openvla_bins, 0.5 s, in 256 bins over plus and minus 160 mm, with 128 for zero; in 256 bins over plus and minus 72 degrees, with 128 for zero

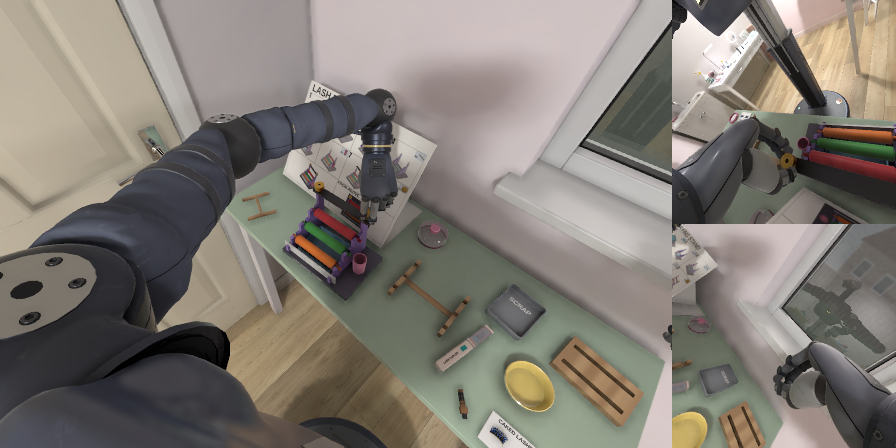R 453 158 406, 11 34 93, 29 -91 30, 0, tips 17 45 123, 24 54 125, 6 50 125, -10 42 60, -22 40 54. L 69 -27 708, -1 62 78, -2 -78 62, 18, tips 15 -30 124, 24 -62 126, 7 -63 125, -10 -42 56, -22 -41 51. Base. Head 33 51. Camera 704, 0 -62 -78

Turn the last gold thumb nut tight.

128 128 128 128 128 128 1 128 128 128 128 128 128 128 128 128 128 128 128 128 128 128 128 128 128 128 135 137 6 128 128 128 128 128 128 128 128 128 128 128 128 128 128 128 128 128 128 128 128
